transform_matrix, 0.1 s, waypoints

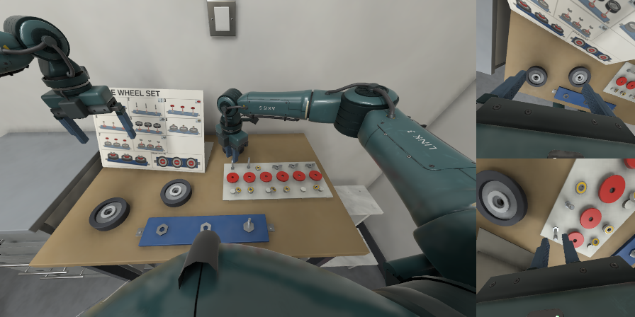R 529 -64 75, 0 1 -100, -84 -54 -1, 26. L 508 271 227, 0 0 -100, 0 -100 0, 110. Base. Head -10 45. Camera 110 -14 482, 70 -12 -70, -17 -99 0
right matrix: 0.542 -0.840 0.004 0.529 -0.840 -0.542 0.008 -0.064 -0.005 -0.008 -1.000 0.075; gripper: 0.026
left matrix: 1.000 0.001 0.002 0.508 0.001 -1.000 0.001 0.271 0.002 -0.001 -1.000 0.227; gripper: 0.110
base: 0.000 0.000 0.000
head: -0.172 0.781

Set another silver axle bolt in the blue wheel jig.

right matrix: 0.542 -0.840 0.004 0.529 -0.840 -0.542 0.008 -0.064 -0.004 -0.008 -1.000 0.057
base: -0.001 0.000 0.000
head: -0.166 0.780
